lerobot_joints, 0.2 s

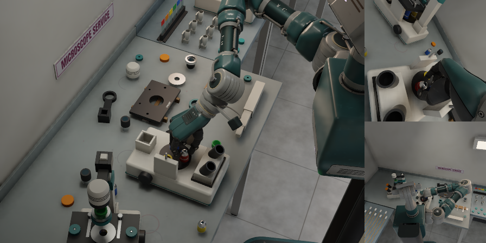R joints 96 48 -112 137 41 -61 78, 411 -36 95, 0 1 -100, 89 46 1, 10, tips 16 29 124, 15 64 125, 7 45 69, -10 42 62, -22 40 56. Torso joints 639. Base. Camera 385 862 1186, 3 -68 -73, -99 -9 5
{"j1.pos": 95.6, "j2.pos": 47.8, "j3.pos": -112.1, "j4.pos": 137.1, "j5.pos": 41.4, "j6.pos": -61.5, "j7.pos": 77.5, "grip.pos": 11, "thumb_x.pos": 16.0, "thumb_y.pos": 29.1, "thumb_z.pos": 123.9, "index_x.pos": 15.3, "index_y.pos": 64.5, "index_z.pos": 124.8, "middle_x.pos": 6.5, "middle_y.pos": 44.7, "middle_z.pos": 69.4, "ring_x.pos": -9.8, "ring_y.pos": 41.6, "ring_z.pos": 62.0, "little_x.pos": -21.9, "little_y.pos": 40.4, "little_z.pos": 55.8, "t1.pos": 638.9, "forward.pos": 0.0, "left.pos": 0.0, "turn_left.pos": 0.0}

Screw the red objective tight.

{"j1.pos": 95.6, "j2.pos": 47.8, "j3.pos": -112.1, "j4.pos": 137.0, "j5.pos": 41.5, "j6.pos": -61.5, "j7.pos": 77.5, "grip.pos": 15, "thumb_x.pos": 12.1, "thumb_y.pos": 27.0, "thumb_z.pos": 123.9, "index_x.pos": 19.4, "index_y.pos": 66.5, "index_z.pos": 124.8, "middle_x.pos": 6.5, "middle_y.pos": 44.6, "middle_z.pos": 69.4, "ring_x.pos": -9.8, "ring_y.pos": 41.6, "ring_z.pos": 61.7, "little_x.pos": -21.6, "little_y.pos": 40.4, "little_z.pos": 55.4, "t1.pos": 638.9, "forward.pos": -0.2, "left.pos": -0.1, "turn_left.pos": 0.0}
